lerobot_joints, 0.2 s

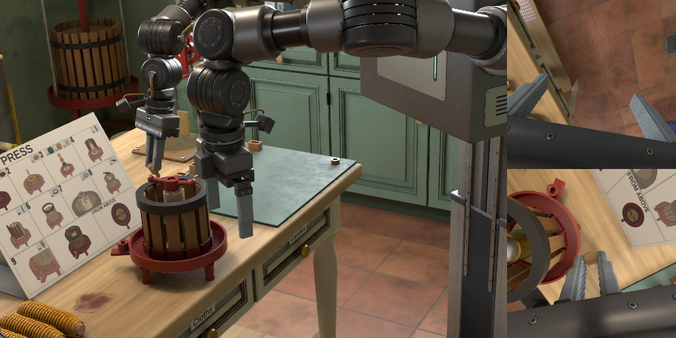R joints 99 63 -117 104 -58 -7 -64, 512 -449 194, 23 5 -97, 22 -98 0, 17. L joints 110 14 -113 80 -76 22 155, 594 151 331, 0 0 -100, 0 100 0, 110. Torso joints 850. Base. Camera 1072 1261 916, -39 -83 -39, -89 45 -6
{"right_j1.pos": 98.5, "right_j2.pos": 63.3, "right_j3.pos": -116.7, "right_j4.pos": 103.6, "right_j5.pos": -58.5, "right_j6.pos": -6.5, "right_j7.pos": -64.0, "right_grip.pos": 15, "left_j1.pos": 110.1, "left_j2.pos": 13.6, "left_j3.pos": -113.0, "left_j4.pos": 79.5, "left_j5.pos": -75.8, "left_j6.pos": 22.4, "left_j7.pos": 154.8, "left_grip.pos": 100, "t1.pos": 849.7, "forward.pos": 0.0, "left.pos": 0.0, "turn_left.pos": 0.0}

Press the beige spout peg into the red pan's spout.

{"right_j1.pos": 96.5, "right_j2.pos": 63.6, "right_j3.pos": -116.6, "right_j4.pos": 101.0, "right_j5.pos": -52.0, "right_j6.pos": -5.1, "right_j7.pos": -76.2, "right_grip.pos": 0, "left_j1.pos": 110.0, "left_j2.pos": 13.6, "left_j3.pos": -113.0, "left_j4.pos": 79.5, "left_j5.pos": -75.7, "left_j6.pos": 22.4, "left_j7.pos": 154.8, "left_grip.pos": 100, "t1.pos": 849.8, "forward.pos": 0.0, "left.pos": 0.0, "turn_left.pos": 0.0}
